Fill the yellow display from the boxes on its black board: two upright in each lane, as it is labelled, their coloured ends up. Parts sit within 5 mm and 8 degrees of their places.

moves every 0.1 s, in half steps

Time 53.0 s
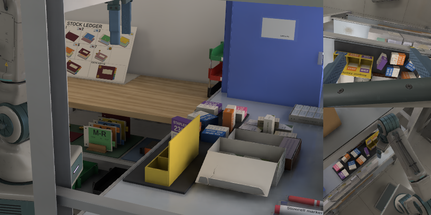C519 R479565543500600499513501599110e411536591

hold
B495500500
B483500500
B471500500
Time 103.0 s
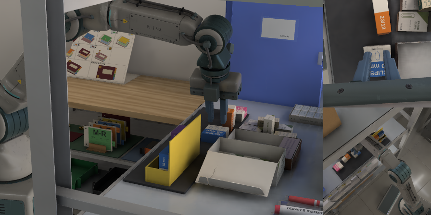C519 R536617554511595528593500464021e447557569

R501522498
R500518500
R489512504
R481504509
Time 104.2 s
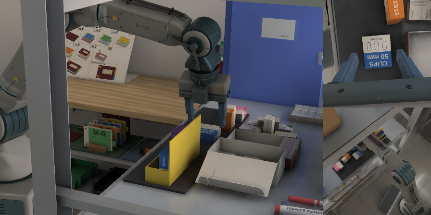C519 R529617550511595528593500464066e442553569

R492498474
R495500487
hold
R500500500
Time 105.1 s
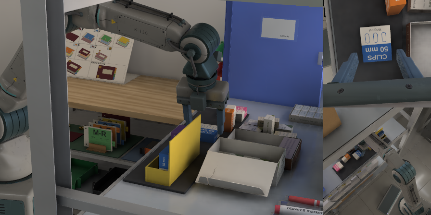C519 R528621548511595528594500465066e442554568

R504532511
R502522505
R501512503
hold
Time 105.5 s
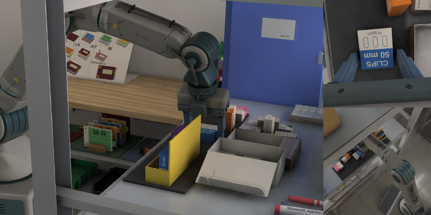C519 R529625549511595528594500465066e442554568

hold
R500500500500500500494
hold
hold
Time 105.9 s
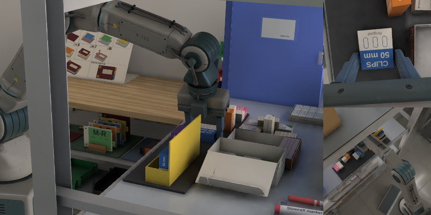C519 R529625549511595528594500465060e442554568

R500500500500500500494
hold
R500500500500500500495
hold
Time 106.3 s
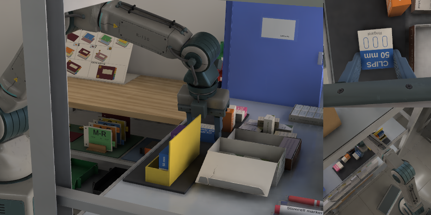C519 R529625549511595528594500465052e442554568

R500500500500500500496
R500496500
R500486500
R498472499499500497504
R493462497490500489500
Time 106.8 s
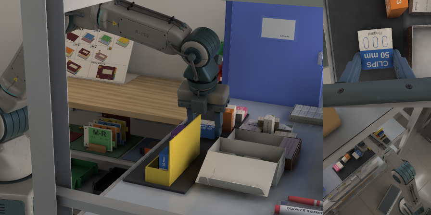C519 R529623549511595528594499465051e442554569

R483458494477498478500
R475458493470498475500
R469462490468498474500
R469470486466496478500
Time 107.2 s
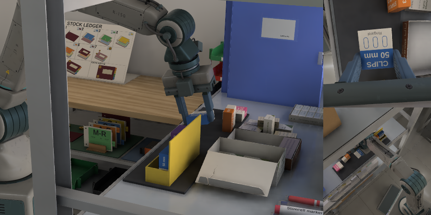C519 R524614547528596507592475469051e429545577

R464474483465496481500
R460476481463494485500
R459476479461494488500
R460476477460492495500
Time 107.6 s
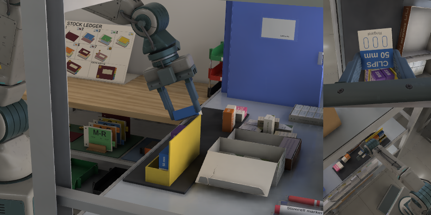C519 R516609543538591484590460482051e415539586

R461476475459492498500
R460476472460490501500
R459474470462488502500
R462472467463486505500
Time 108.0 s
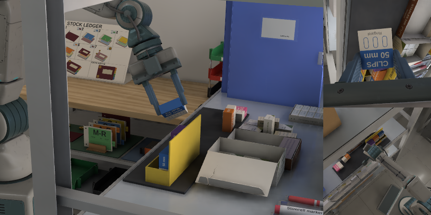C519 R508604539539585465591458499051e405537592

R466474464463486505500
R468476461464484507500
R470476460464480505500
R474478457465478504500
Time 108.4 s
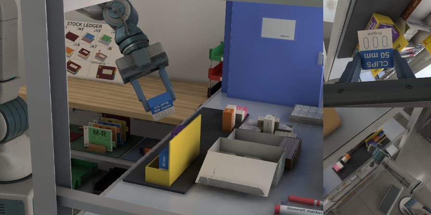C519 R501598530542574448591465523051e398536596

R475482455466478502500
R478486452469476501500
R480488453470474499500
R482492449469474495500
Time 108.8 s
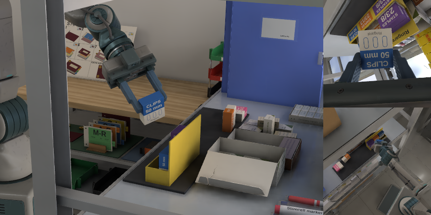C519 R497596522550563441586472543051e392536598

R483498450470474493500
R486502449474472490500
R492508452477470487500
R495512454478470485500
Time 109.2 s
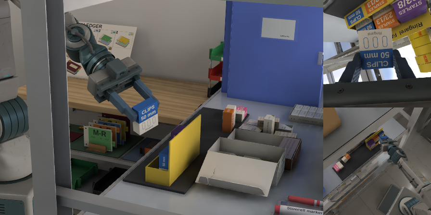C519 R494597511568547443571477566051e391536598

R499516455480468486500
R501518456479466488500
R504526462482464492500
R504524467483466494500
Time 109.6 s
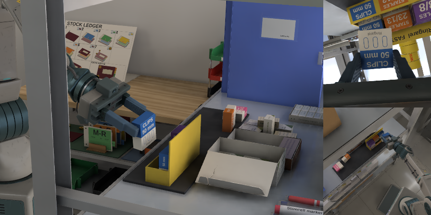C519 R494601503583534456552483584051e398536591

R507522477486468498500
R504514486490478498500
R503506495495488497500
R500500500498496499500
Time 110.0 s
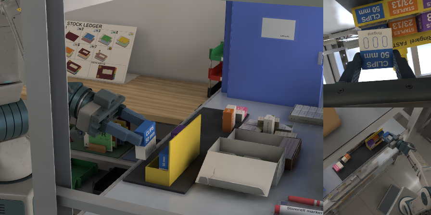C519 R495604500589531466539488591051e404537584

hold
hold
hold
R524502491500500500507
R544506481
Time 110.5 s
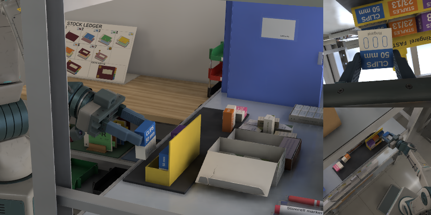C519 R495604500589531466539488591051e405538583

R543510483
R524510491
R507508499499500497500
R501514498
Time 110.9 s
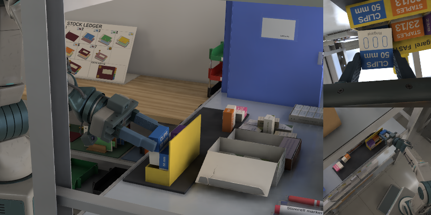C519 R502606497589531466539488591051e409539579

R499512493
R495506491
R496504494
R499510497497500501500
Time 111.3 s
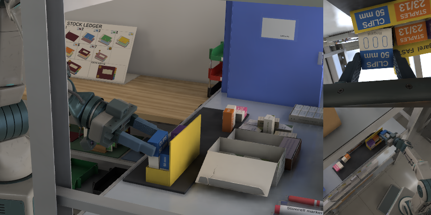C519 R501608496589530466539488591051e410539577

R501518503491500505500
R501522507483502508500
R503518508483502508500
R501512507489500506500
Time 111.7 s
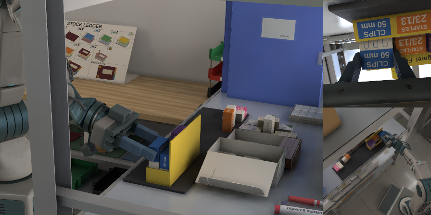C519 R502612497588531463540498592051e411540578

hold
hold
hold
R502508501
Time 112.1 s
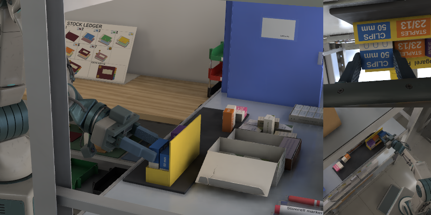C519 R502612498587531462539500592051e411540578

R500514500
R500514500
R500504500500500500510
R499500502498500499508
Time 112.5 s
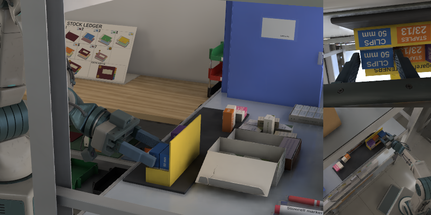C519 R502614498587531462539500592061e412540577

hold
R500500500500500500500
R497498501
R484494506
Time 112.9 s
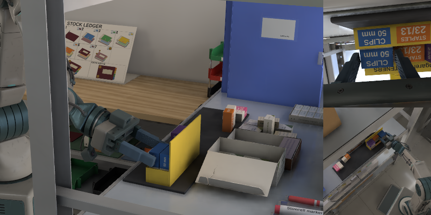C519 R501614498587531462539500592059e412540577

R472490513503502499500
R467486522512512499500
R473486529521522499500
R483486536527528499500
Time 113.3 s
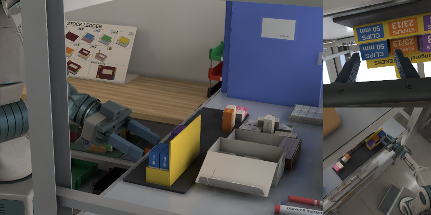C519 R496611503584534457549491587059e406538583

R490486540529530500500
R499486546530528503500
R502486547528528506500
R507484547527524508500
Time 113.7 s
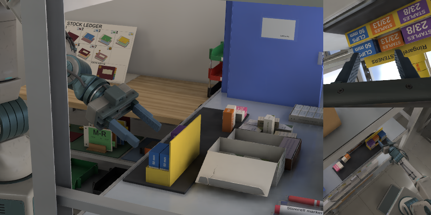C519 R495608512573545448566477572059e398536593

R511486547526522510500
R516490547527520513500
R521492550528522515500
R525492551528524515500
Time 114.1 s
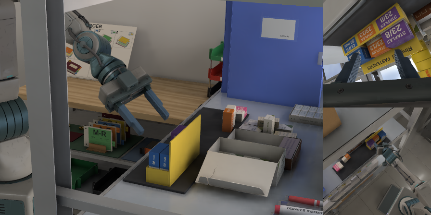C519 R499606521560561448578470556059e396536598

R526494552529524514500
R529500551531524510494
R532504550532522508500
R533506548534522507494
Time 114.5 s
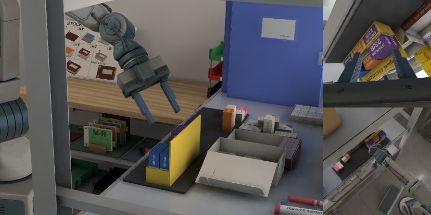C519 R505606532548575454587466535047e400536596

R534508549537520506500
R536510546538518504494
R537512544538514504500e536508461
R537514539538514504495
